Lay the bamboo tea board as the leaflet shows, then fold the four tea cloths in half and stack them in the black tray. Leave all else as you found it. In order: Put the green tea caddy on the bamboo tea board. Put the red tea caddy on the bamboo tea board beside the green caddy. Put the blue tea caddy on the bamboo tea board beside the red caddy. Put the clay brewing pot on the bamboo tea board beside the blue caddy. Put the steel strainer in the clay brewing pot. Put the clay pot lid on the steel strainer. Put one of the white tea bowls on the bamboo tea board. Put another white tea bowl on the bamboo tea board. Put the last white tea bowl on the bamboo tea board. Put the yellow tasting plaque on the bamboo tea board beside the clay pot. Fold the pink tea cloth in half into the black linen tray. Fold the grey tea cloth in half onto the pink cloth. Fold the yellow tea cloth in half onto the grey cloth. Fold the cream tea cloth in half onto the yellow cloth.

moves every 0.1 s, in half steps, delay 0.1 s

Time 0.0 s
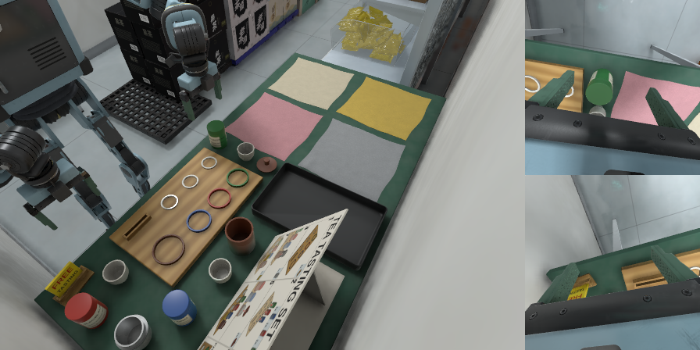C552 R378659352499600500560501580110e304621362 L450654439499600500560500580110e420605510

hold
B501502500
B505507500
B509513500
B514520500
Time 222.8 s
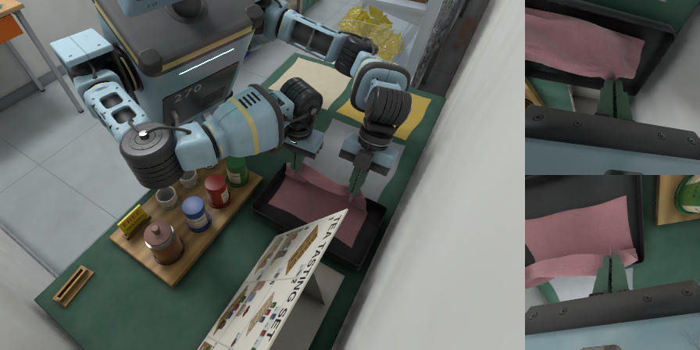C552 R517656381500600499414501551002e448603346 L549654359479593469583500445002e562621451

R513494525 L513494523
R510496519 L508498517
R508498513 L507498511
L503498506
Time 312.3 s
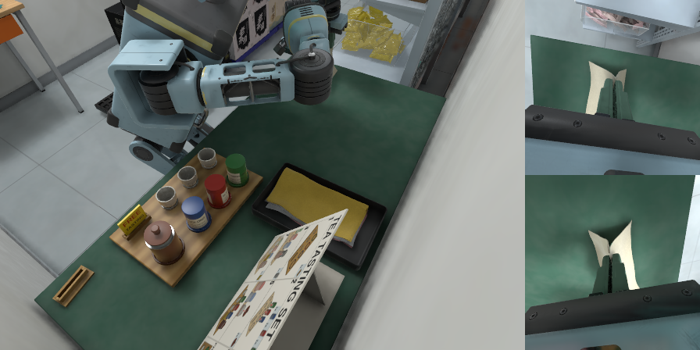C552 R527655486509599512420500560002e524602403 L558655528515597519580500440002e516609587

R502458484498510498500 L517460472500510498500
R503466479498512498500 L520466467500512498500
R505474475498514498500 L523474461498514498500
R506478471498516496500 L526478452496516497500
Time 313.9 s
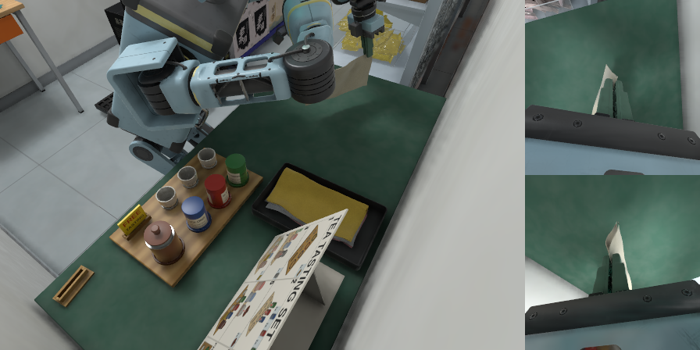C552 R535639459520598491458517589002e521589387 L582640482529596495542483411002e537604555

R516494464492520497500e495488489 L530492432492520497500
R516494464492518497500e494488485 L530494432492520497500
R516494464494518497500e490476487 L528494432492518497500
R518492466494518497500e487462490 L526490430492518497500
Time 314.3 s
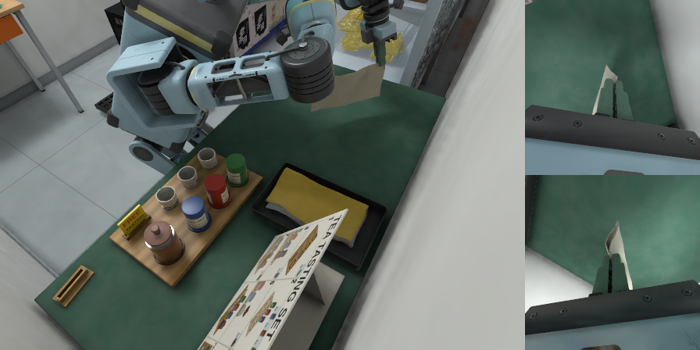C552 R538638451521596482471524593002e520586384 L588639467529595486529477407002e540604543

R516494468494518499500e489472491 L523496439492518497500
R515492472494516499500 L521494445494516497500
R513496476494512499500 L519496455494512499500
R512496482496510499500 L514496464496510499500
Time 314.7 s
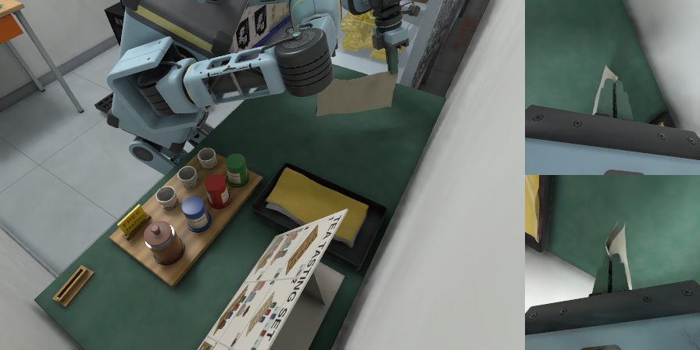C552 R541637444520595475484528595002e518581382 L593638453528593477516472406002e542604532

R508498487496508500500 L509498475498508498500
R505498491 L504498483498504498500
R501500496498502500500 L503498492
L502500498
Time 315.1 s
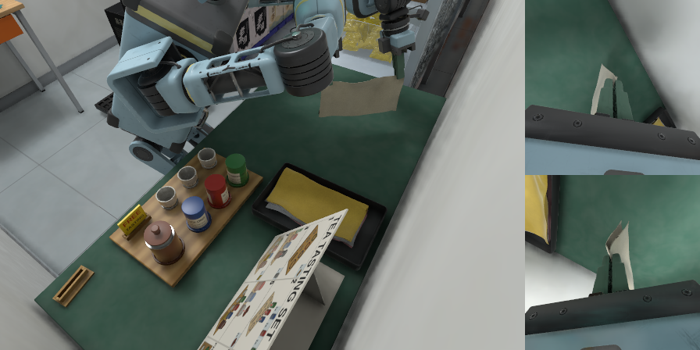C552 R543636441518594471489531595002e517580381 L595637447528592473511469405002e542604527

hold
hold
hold
hold
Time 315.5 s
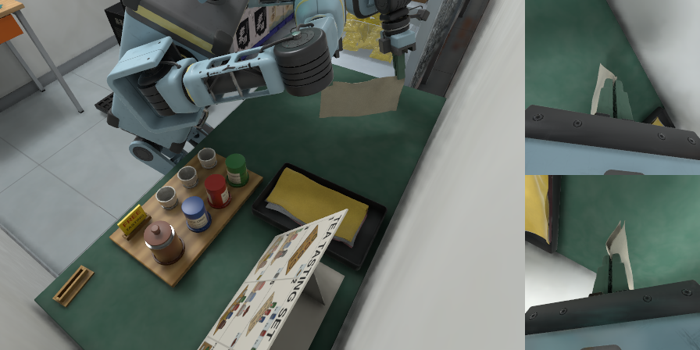C552 R543636440518594471490531594002e517580381 L595637447528592473511469406002e542604527

hold
hold
hold
hold
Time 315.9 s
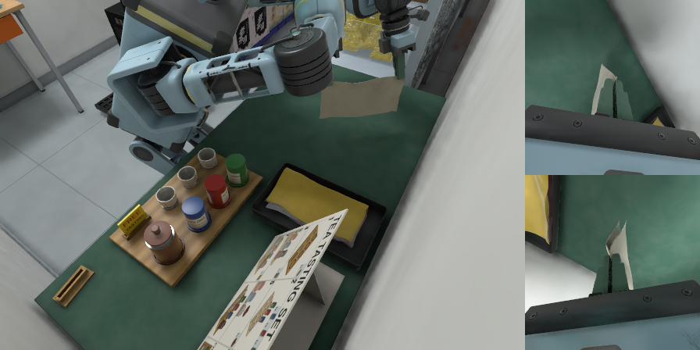C552 R543636440518594471490531594002e517580381 L595637447528592473511469406002e542604527

hold
hold
hold
hold
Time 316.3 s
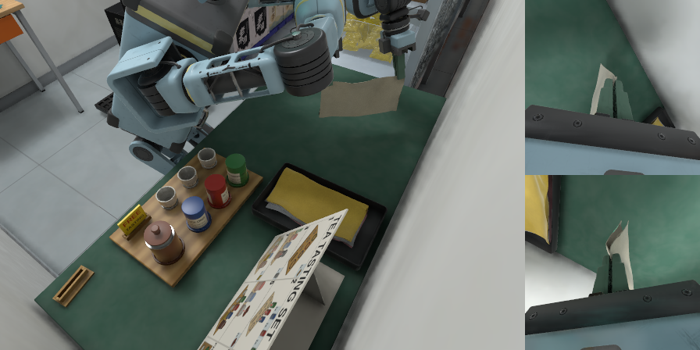C552 R543636440518594471490531594002e517580381 L595637447528592473511469406002e542604527

hold
hold
hold
hold
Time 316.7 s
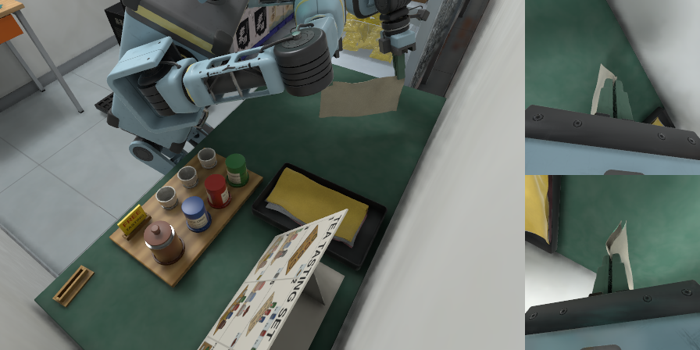C552 R543636440518594471490531594002e517580381 L595637447528592473511469406002e542604527

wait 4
B500500499
B500500494
B500500483
B500500470
B500500458
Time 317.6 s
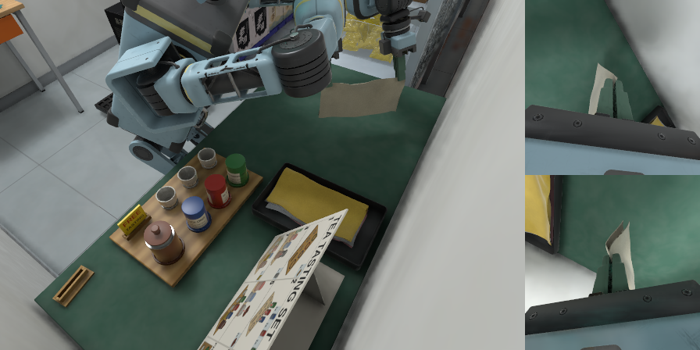C552 R543636438518594470492531595002e515580380 L595637444527592472509469405002e543604524

B500500447
B500500439
B500500431
B500500427
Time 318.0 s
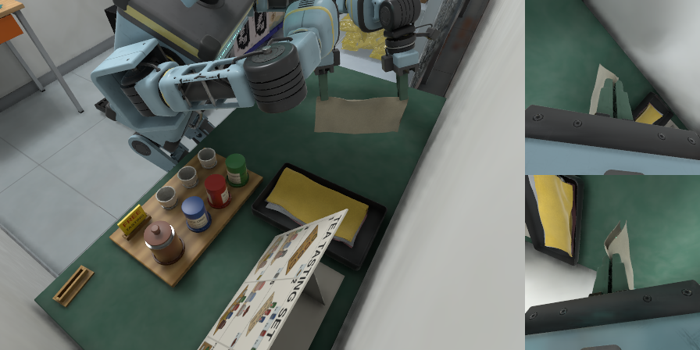C552 R537636422513594468506531595002e501580368 L590637419523592469494469405002e551604507

B500500423
B500500422
B500500423
B500500426
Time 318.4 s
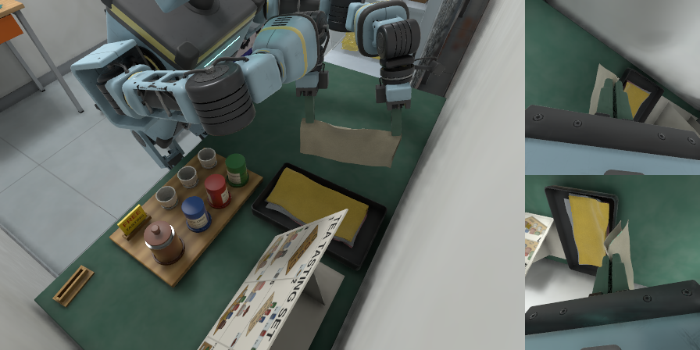C552 R524636399506594466527531591002e478580355 L575637385515592464473469409002e557604479

B500500431
B500500439
B500500447
B500500457
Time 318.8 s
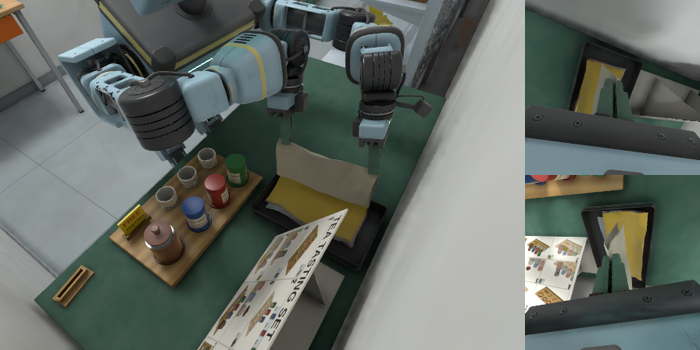C552 R508636382498594466545531583002e453580348 L555637357507592462455469416002e557604453

B500500468
B500500480
hold
hold
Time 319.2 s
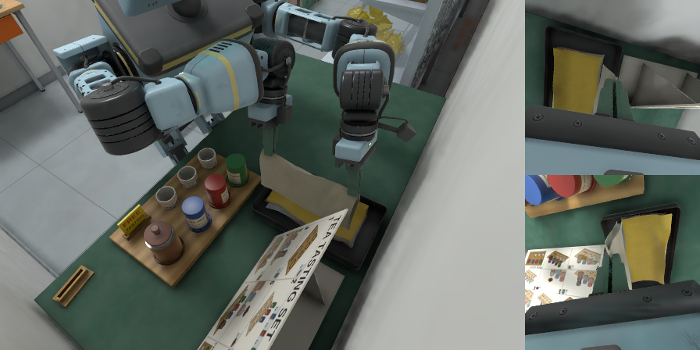C552 R499636374495594466554531578002e441580346 L543637345503592461447469421002e555604440

B500500500
hold
hold
hold
